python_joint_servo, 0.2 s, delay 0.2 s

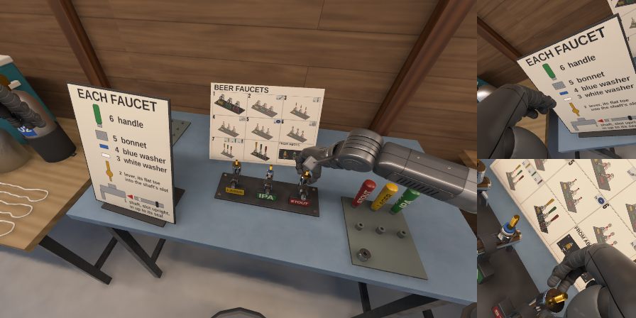R joints 50 69 -60 120 50 -62 45, 440 -286 128, 0 0 -100, 99 14 0, 29, tips 15 26 124, 23 70 125, 6 69 124, -10 40 66, -21 39 59. L joints 88 61 -36 127 86 -115 57, 341 269 423, 0 0 -100, -100 0 0, 96, tips 15 12 123, 21 -106 124, 4 -106 125, -13 -107 122, -28 -104 102. Torso joints 386. Base. Head -9 45. Camera 71 -13 619, 69 -11 -71, -16 -99 0
right.servo_j([0.874, 1.207, -1.041, 2.089, 0.868, -1.084, 0.786])
right.gripper.move(0.029)
right.move_thumb(0.015, 0.026, 0.124)
right.move_index(0.023, 0.070, 0.125)
right.move_middle(0.006, 0.069, 0.124)
right.move_ring(-0.010, 0.040, 0.066)
right.move_little(-0.021, 0.039, 0.059)
left.servo_j([1.536, 1.066, -0.631, 2.224, 1.506, -2.007, 0.996])
left.gripper.move(0.096)
left.move_thumb(0.015, 0.012, 0.123)
left.move_index(0.021, -0.106, 0.124)
left.move_middle(0.004, -0.106, 0.125)
left.move_ring(-0.013, -0.107, 0.122)
left.move_little(-0.028, -0.104, 0.102)
torso.move(0.386)
base.move(0.000, 0.000, 0.000)
head.move(-0.163, 0.794)

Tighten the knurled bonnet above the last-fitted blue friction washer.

right.servo_j([0.873, 1.212, -1.047, 2.090, 0.862, -1.074, 0.789])
right.gripper.move(0.027)
right.move_thumb(0.015, 0.026, 0.125)
right.move_index(0.024, 0.066, 0.126)
right.move_middle(0.006, 0.068, 0.126)
right.move_little(-0.022, 0.039, 0.059)
left.servo_j([1.535, 1.067, -0.631, 2.225, 1.506, -2.006, 0.996])
